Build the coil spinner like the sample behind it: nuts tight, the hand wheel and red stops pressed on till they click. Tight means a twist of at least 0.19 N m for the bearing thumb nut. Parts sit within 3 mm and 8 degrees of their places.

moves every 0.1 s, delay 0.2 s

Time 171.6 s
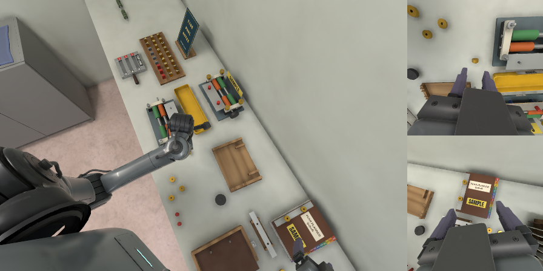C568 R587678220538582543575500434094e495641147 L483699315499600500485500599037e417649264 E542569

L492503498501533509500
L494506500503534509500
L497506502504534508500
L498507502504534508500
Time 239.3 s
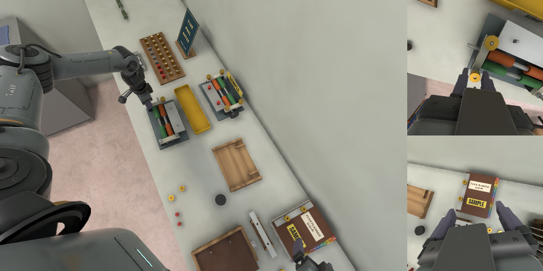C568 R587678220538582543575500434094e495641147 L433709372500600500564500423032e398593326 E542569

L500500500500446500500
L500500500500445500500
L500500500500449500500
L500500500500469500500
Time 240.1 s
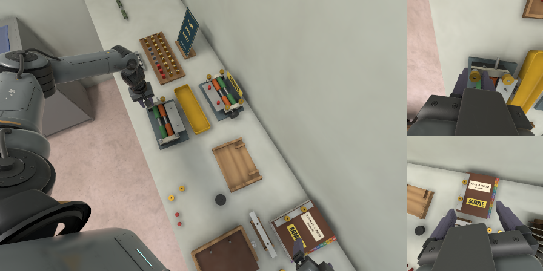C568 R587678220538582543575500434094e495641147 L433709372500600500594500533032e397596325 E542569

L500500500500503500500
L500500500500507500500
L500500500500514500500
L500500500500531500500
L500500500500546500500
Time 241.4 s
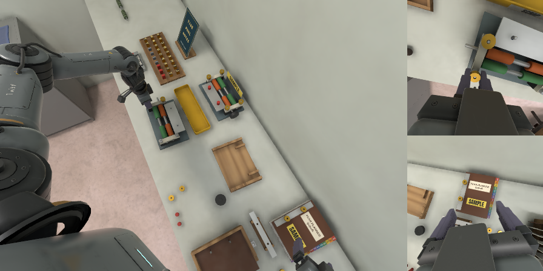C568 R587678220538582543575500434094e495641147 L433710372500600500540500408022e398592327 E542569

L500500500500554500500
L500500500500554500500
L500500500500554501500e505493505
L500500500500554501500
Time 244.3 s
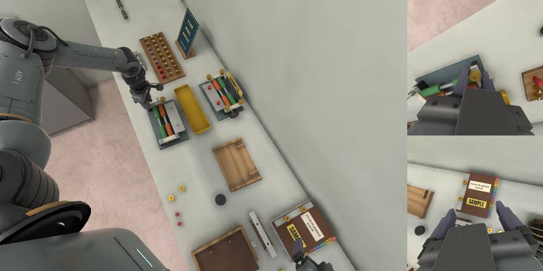C568 R587678220538582543575500434094e495641147 L433709372500600500508500600031e405583332 E542569

L500500500500446500500
L500500500500446500500
L500501500500446500500e499503499
L500501500500446500500
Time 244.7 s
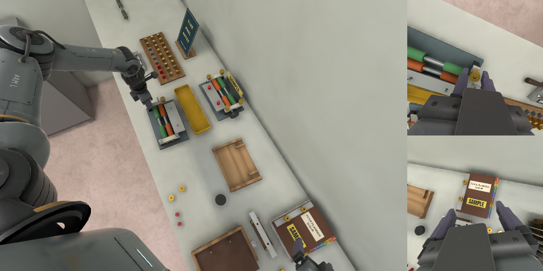C568 R587678220538582543575500434094e495641147 L433709372500600500433500574031e402585331 E542569

L501500500500446500500
L500500500500446500500
L500500500500446500500
L500500500500446500500
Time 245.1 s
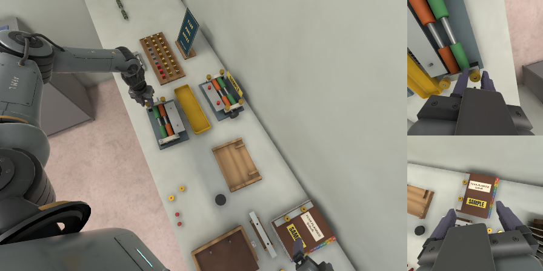C568 R587678220538582543575500434094e495641147 L433710372500600500400500501031e401587330 E542569

L500500500500445500500
L499500500500446500500
L499500500500446500500
L500500500500446500500e500502500
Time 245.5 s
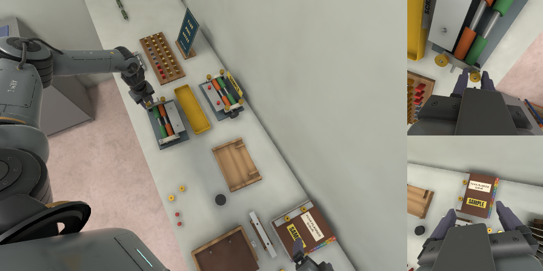C568 R587678220538582543575500434094e495641147 L433710372500600500432500427031e400590328 E542569

L501500500499446500500
L501499501500446500500
L500500499500446500500
L500500499500446500500
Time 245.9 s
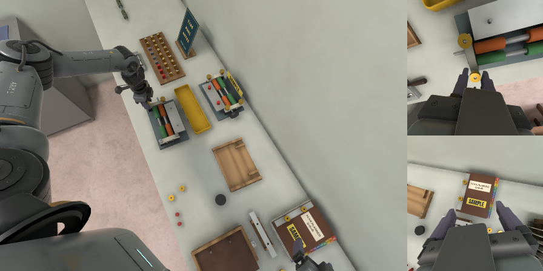C568 R587678220538582543575500434094e495641147 L433709372500600500507500400031e399591328 E542569

L500500500500446500500
L500500501500446500500
L500500500500446500500
L500500500500446500500e499502498
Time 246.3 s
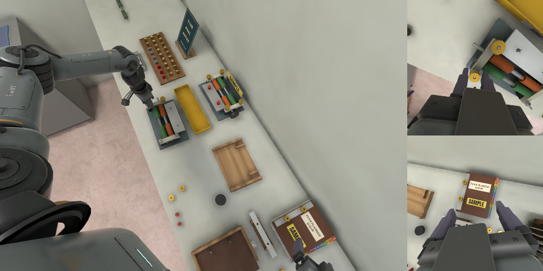C568 R587678220538582543575500434094e495641147 L433709372500600500578500438031e398593326 E542569

L500500500500446500500
L500500500500449500500
L500501499500469500500
L500500500500490499500
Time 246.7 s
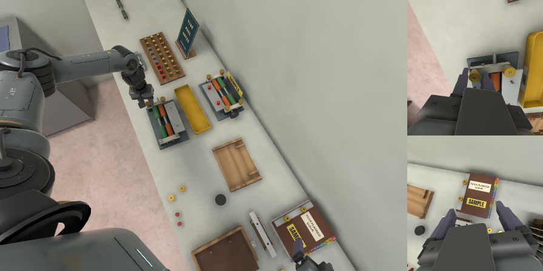C568 R587678220538582543575500434094e495641147 L433709372500600500599500515031e397595325 E542569

hold
L500500500500500500500
hold
L501500500500500500468
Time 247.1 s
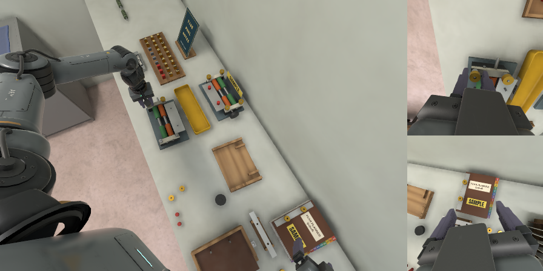C568 R587678220538582543575500434094e495641147 L433709372500600500594500533031e397596325 E542569

L500500500500501500500
L500500500500503500500
L500500500500507500500
L500500500500514500500
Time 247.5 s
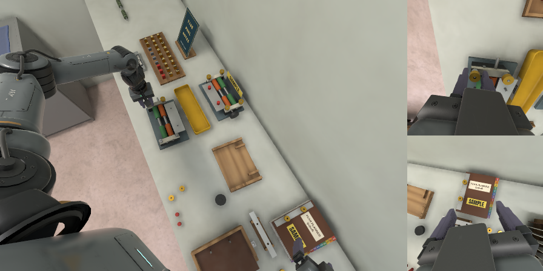C568 R587678220538582543575500434094e495641147 L433709372500600500595500532031e397596325 E542569

L500500500500531500500
L500500500500546500500
L500500500500552500500
L500500500500554500500e502493504
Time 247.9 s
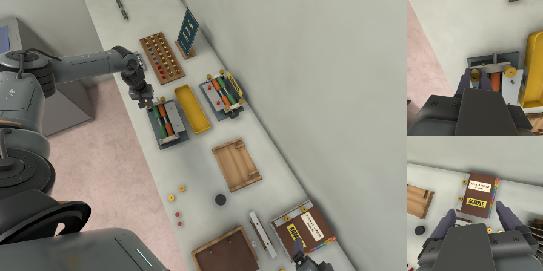C568 R587678220538582543575500434094e495641147 L433709372500600500600500497023e397596325 E542569

L500500500500554500500
L500500500500554500500
L500500500500555500500
L501500500500555500500
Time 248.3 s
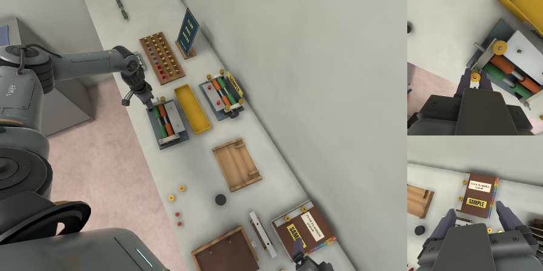C568 R587678220538582543575500434094e495641147 L433709372500600500566500425023e398593326 E542569

L501500500500554500500
L501499500500554500500
L500499500500554500500e503493504
L500499500500554500500
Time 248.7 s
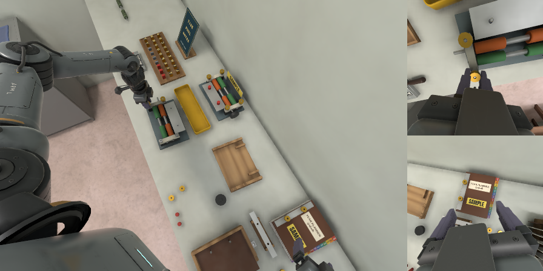C568 R587678220538582543575500434094e495641147 L433709372500600500489500401023e399592327 E542569

L501499500500554500500
L501499500500554500500
L500499500500554500500
L500499500500554500500
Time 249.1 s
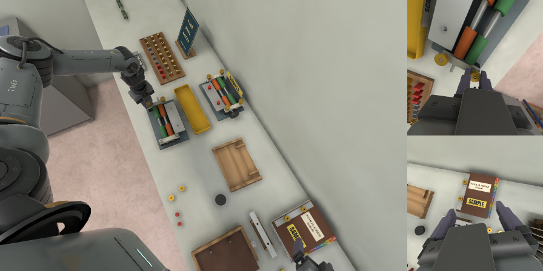C568 R587678220538582543575500434094e495641147 L433709372500600500420500441023e400589329 E542569

L500499500500554500500e504493504
L500499500500555500500
L500499500500554500500
L500499500500554500500
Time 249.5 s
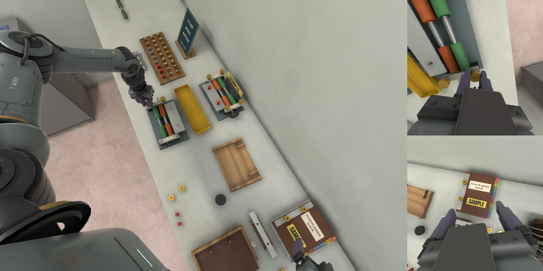C568 R587678220538582543575500434094e495641147 L433710372500600500402500519023e401587330 E542569

L500499500500554500500
L500499500500554500500
L500499500500554500500
L500499500500555500500e506491504
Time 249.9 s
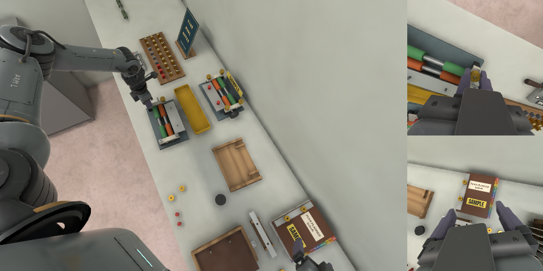C568 R587678220538582543575500434094e495641147 L433710372500600500447500585023e402585331 E542569

L500499500500554500500
L500499500500550500500
L500499500500531500500
L500499500500511500500
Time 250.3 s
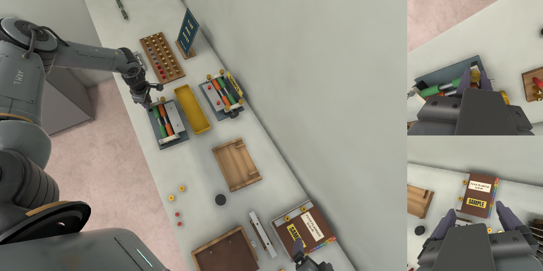C568 R587678220538582543575500434094e495641147 L433710372500600500526500596023e405583332 E542569

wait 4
L500498500
hold
hold
L500498501500499500510
L500498501500497500509
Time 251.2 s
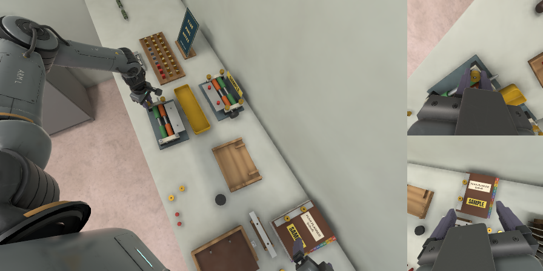C568 R587678220538582543575500434094e495641147 L433710372500600500544500590023e406582333 E542569

L500498500500493500500
L500498500500486500500
L500498500500469500500
L499499500500454500500
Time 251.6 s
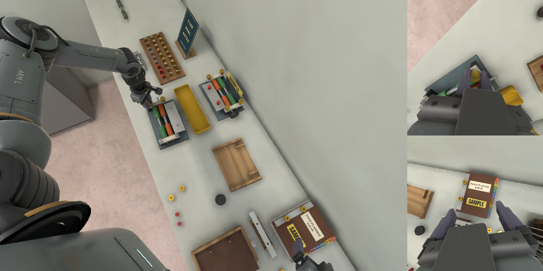C568 R587678220538582543575500434094e495641147 L433710372500600500536500593027e405582333 E542569

L499500500500447500500
L499500500500446500500
L500501500500446500500
L500501500500446500500
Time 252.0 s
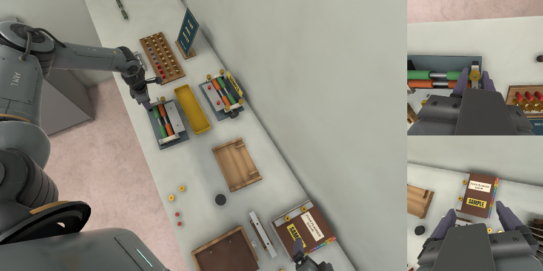C568 R587678220538582543575500434094e495641147 L433709372500600500468500595032e403584331 E542569

L500500500500446500500
L500500500500446500500e499502499
L500500500500446500500
L501499500500446500500
